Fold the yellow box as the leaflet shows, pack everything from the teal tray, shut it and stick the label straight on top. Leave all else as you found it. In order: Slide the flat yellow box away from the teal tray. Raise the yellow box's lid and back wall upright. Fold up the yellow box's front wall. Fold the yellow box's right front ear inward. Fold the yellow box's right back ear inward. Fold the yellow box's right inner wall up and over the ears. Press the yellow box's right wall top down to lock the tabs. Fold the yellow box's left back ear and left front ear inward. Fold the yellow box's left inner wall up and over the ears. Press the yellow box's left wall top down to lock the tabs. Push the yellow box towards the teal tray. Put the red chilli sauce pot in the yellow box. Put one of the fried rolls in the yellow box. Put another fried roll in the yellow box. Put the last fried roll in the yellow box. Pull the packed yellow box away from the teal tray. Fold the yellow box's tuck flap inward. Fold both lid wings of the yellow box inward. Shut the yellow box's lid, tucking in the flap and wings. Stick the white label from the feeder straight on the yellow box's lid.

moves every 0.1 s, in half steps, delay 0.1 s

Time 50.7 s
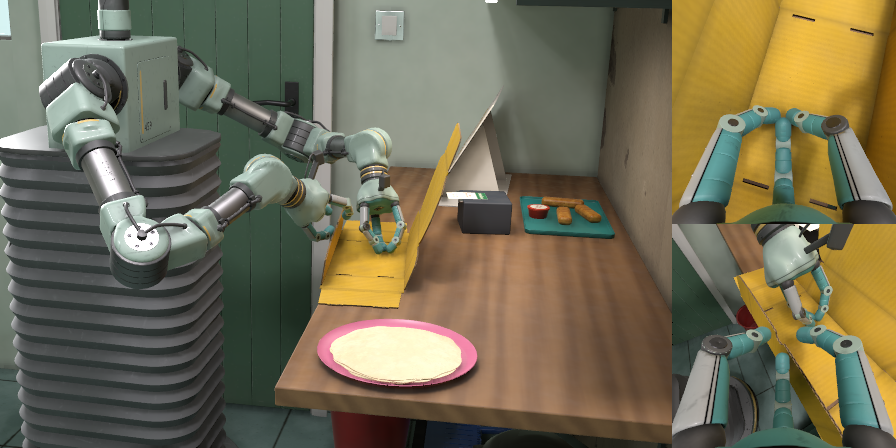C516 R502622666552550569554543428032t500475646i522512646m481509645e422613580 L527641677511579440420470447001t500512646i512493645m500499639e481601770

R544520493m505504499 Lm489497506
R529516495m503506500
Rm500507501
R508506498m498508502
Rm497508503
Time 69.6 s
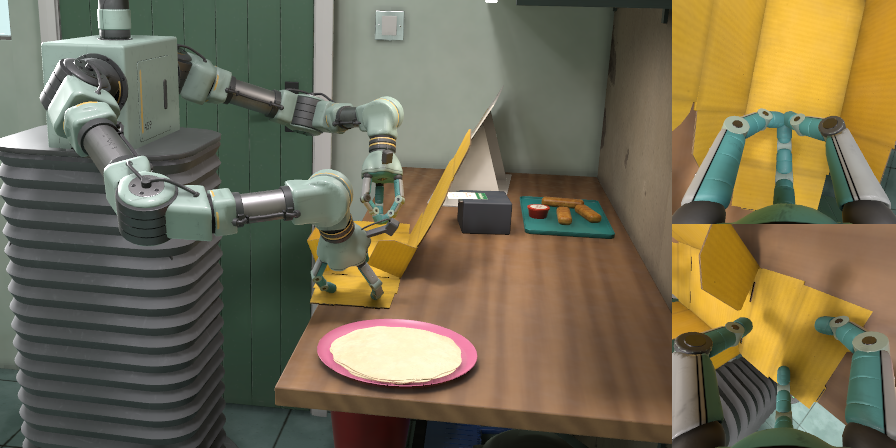C516 R511636617524579557471562427078t500452647i542522646m460522646e428591569 L527630699497589454416473453000t500506644i506496642m494497642e484587779

Ri502506501m499507501 L522476619533526513500i505497502m496497502
L520476620533526513500t500503501i504498502
Ri502507501m499508501 L518478607530524513500t500494497i494504496m506504496
Rm499508502 L515482591527520510500t500483490i480512486m520512486
Ri503508501m499509502 L511486563520512507500t500475483i471517475m529517475
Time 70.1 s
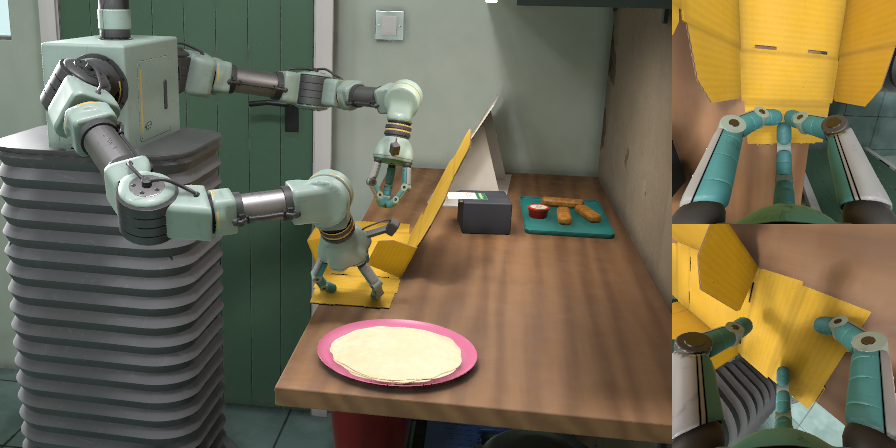C516 R511636617524579557470561427078t500452647i541522646m459522646e428591569 L531626721483595475411474462000t500507644i508496643m493496642e487572782

Lt500481488i478512483m522513482
Ri503508501 L502496515505502501500t500488492i486508490m515508489
Ri503509501m498510502 Lt500494497i493503496m508504496
Lt500501500i501499501m500499501
Rm498510502 Lt500504502i505496503m495497503
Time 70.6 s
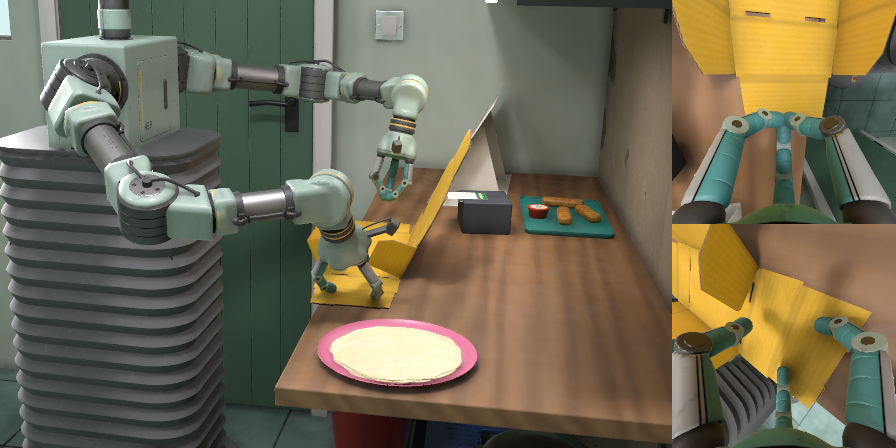C516 R511636617524579557471561427079t500452647i541523647m459522646e428591569 L532625728480596482410475464000t500506643i506496642m494496642e488567782

Rm498510501 Lt500504501m496497502
Ri503509500m497511501 Lt500501500i502499501m498499501
Lt500489494i487508491m514508491
Ri503510500 L502500499t500478486i474515479m526515479
R498520504 Lt500477484i473516476m527516475
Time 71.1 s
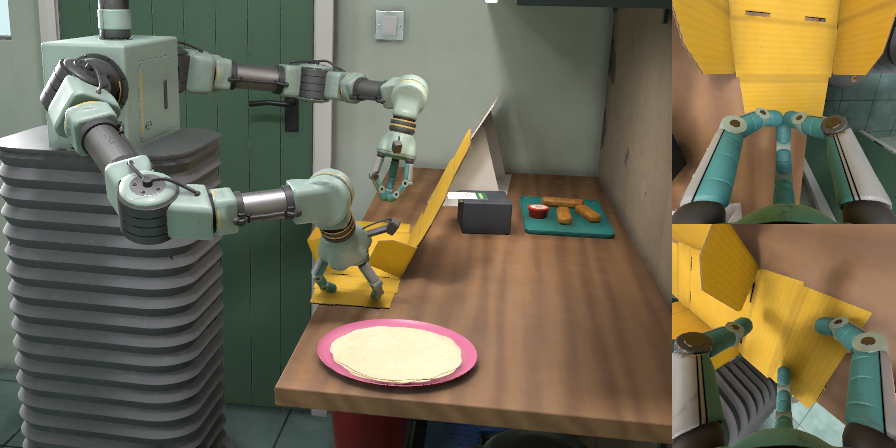C516 R511636617524579557471561427079t500452647i541523647m459523646e428591570 L532625728480596482410475464000t500506643i506496642m494496643e488567782

Ri504509500 Lt500483488i479513482m521512481
Rm497511501 Lt500489493i486509490m515508489
Ri504509501m496511502 Lt500495497i494505496m507504495
Lt500502500i501500500m500499500
Lt500505502i506497503m495496503
Ri504510500m496512501
Rm495512501 Lt500504502i505498503m496497503
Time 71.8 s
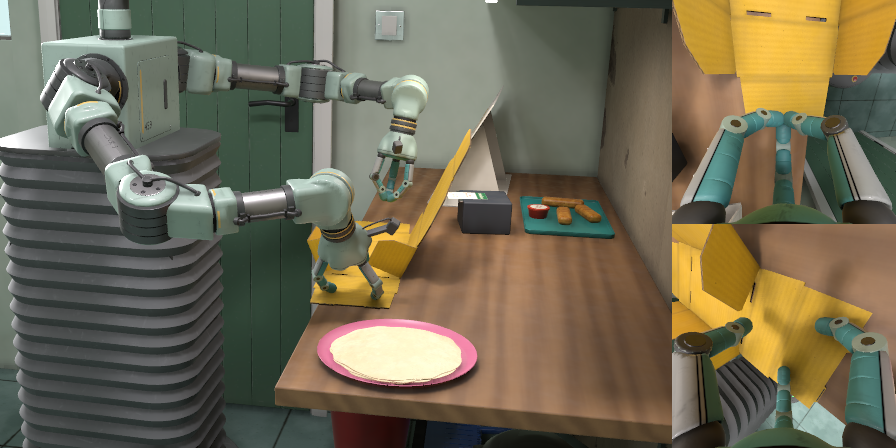C516 R511636617523579557471562427079t500452647i541524647m459523647e428591570 L532625728480596482410475464001t500508643i508495643m493495643e488567782

Lt500516505i516491506m484491506
Lt500553507i541476507m454474507
Lt500578495i564463497m433462496
Lt500582478i571459480m429460480
Rm494512501
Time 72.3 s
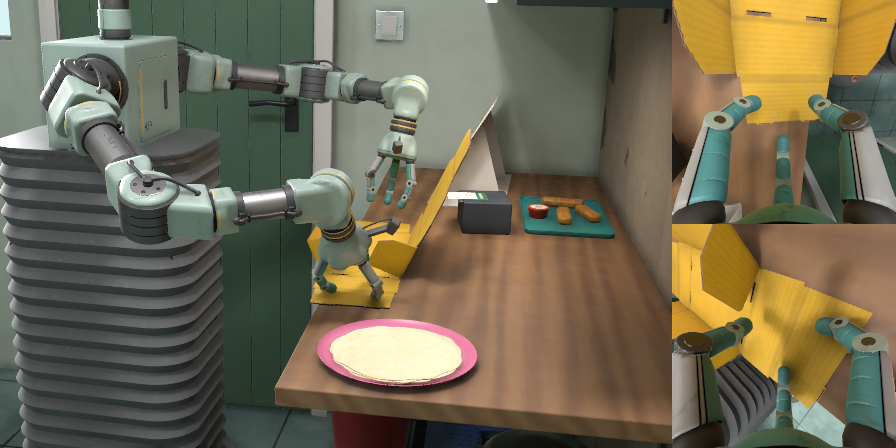C516 R511636617523579557471562427079t500452647i541524647m459523647e428591570 L532626728480596482410475464092t500556652i545474653m454472653e488567782

Lt500525484
Ri505510500m494513501 Lt500508493i510494490m490495490
hold
hold
Li502499497m498499497
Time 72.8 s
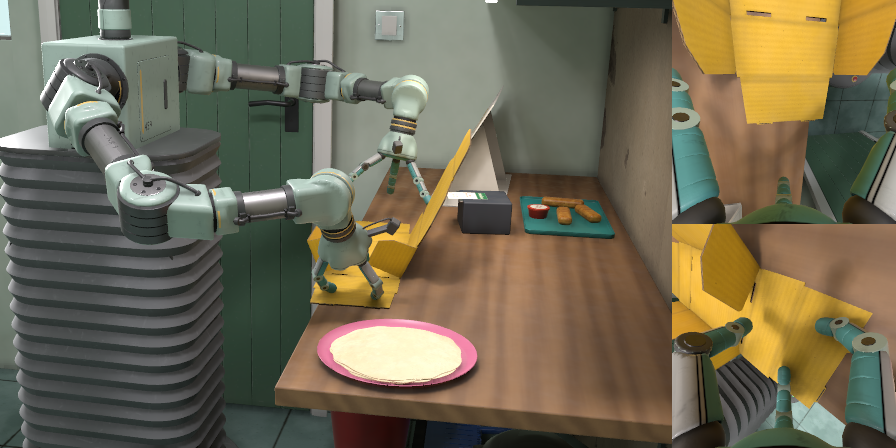C516 R511636617523579557471562427079t500452647i541524647m459524647e428591570 L532625728480596482410475464142t500609629i594446631m407446631e488567782

Rm493513500 Lt500499500i502499497
L500510496t500499500i503498496
L500526488500502500500i503498496
L501542481
Rm493513501 L501552478
L501544481
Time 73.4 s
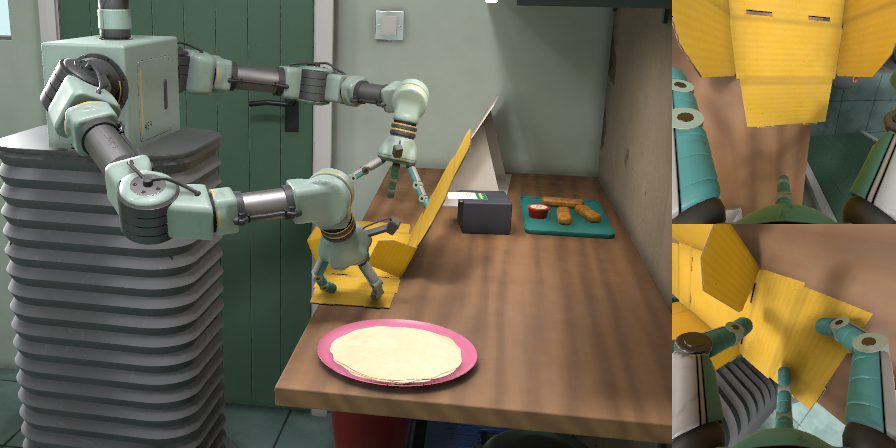C516 R511636617524579557471562427080t500452647i541524646m459524646e428591570 L533628727480596482410475465142t500609627i592447633m408446633e489569780

hold
L490510494
Ri506509501m492513501 L474502499i501500498e492516514
L457500501i502499497
L448500502i503499496
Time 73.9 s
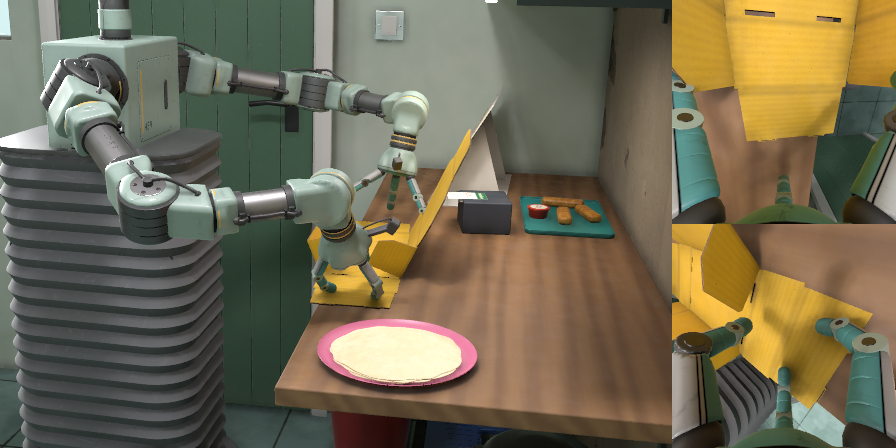C516 R511636617524579557471562427080t500452647i541524646m459524646e428591570 L532634724480596482410475465142t500609627i592446633m408446633e489572779

L444502502i504499494
Ri507509500 L444502502i504499493
L454502501i505499492
L470498501i505499491
L486504499501502495500i507498488
